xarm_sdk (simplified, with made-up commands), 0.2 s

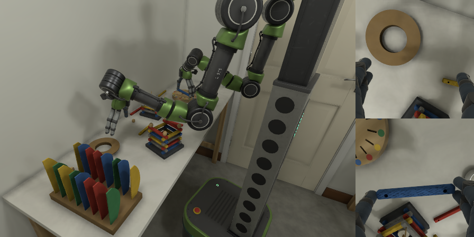R 466 -83 909, -1 -1 -100, -97 26 1, 118, tips 0 -68 146, 12 67 147, -12 67 147. L 463 420 903, 17 6 -98, 41 -91 1, 126, tips 0 75 145, 12 -74 146, -12 -74 147. Base. Camera -204 877 1381, 52 -70 -50, -78 -62 5
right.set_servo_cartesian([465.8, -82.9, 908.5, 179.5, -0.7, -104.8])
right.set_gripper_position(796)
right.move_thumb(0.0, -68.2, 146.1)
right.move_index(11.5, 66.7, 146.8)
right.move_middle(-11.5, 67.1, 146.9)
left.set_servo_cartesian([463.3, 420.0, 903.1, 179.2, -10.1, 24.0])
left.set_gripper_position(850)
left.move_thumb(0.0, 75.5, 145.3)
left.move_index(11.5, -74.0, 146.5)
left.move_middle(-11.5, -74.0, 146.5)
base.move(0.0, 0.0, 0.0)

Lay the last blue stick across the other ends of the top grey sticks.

right.set_servo_cartesian([517.1, -17.8, 927.9, 179.7, -0.1, -84.8])
right.set_gripper_position(696)
right.move_thumb(0.0, -66.4, 146.5)
right.move_index(11.5, 64.9, 147.2)
right.move_middle(-11.5, 65.2, 147.4)
left.set_servo_cartesian([463.3, 420.1, 903.0, 179.1, -10.1, 24.0])
left.move_thumb(0.0, 75.4, 145.4)
left.move_index(11.5, -74.3, 146.4)
left.move_middle(-11.5, -74.3, 146.4)
base.move(0.1, 0.0, 0.0)
